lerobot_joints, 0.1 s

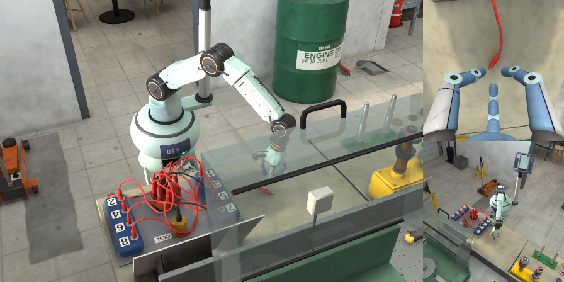R joints -30 43 79 -9 59 -110, 483 264 104, -8 -13 -99, -81 58 -1, 32, tips 0 -24 147, 21 12 147, -21 12 147. Torso joints 282. Base. Camera 1617 -423 1280, -74 29 -60, 38 92 -3
{"j1.pos": -29.7, "j2.pos": 43.4, "j3.pos": 79.0, "j4.pos": -9.0, "j5.pos": 58.9, "j6.pos": -109.5, "grip.pos": 23, "thumb_x.pos": 0.0, "thumb_y.pos": -24.1, "thumb_z.pos": 147.1, "index_x.pos": 21.5, "index_y.pos": 12.3, "index_z.pos": 147.0, "middle_x.pos": -20.8, "middle_y.pos": 11.8, "middle_z.pos": 146.7, "t1.pos": 281.8, "forward.pos": 0.0, "left.pos": 0.0, "turn_left.pos": 0.0}

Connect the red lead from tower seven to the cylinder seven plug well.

{"j1.pos": -29.7, "j2.pos": 43.6, "j3.pos": 79.3, "j4.pos": -9.0, "j5.pos": 58.3, "j6.pos": -109.3, "grip.pos": 23, "thumb_x.pos": 0.0, "thumb_y.pos": -25.1, "thumb_z.pos": 147.1, "index_x.pos": 21.1, "index_y.pos": 12.2, "index_z.pos": 146.9, "middle_x.pos": -21.4, "middle_y.pos": 12.2, "middle_z.pos": 146.9, "t1.pos": 281.8, "forward.pos": 0.0, "left.pos": 0.0, "turn_left.pos": 0.0}
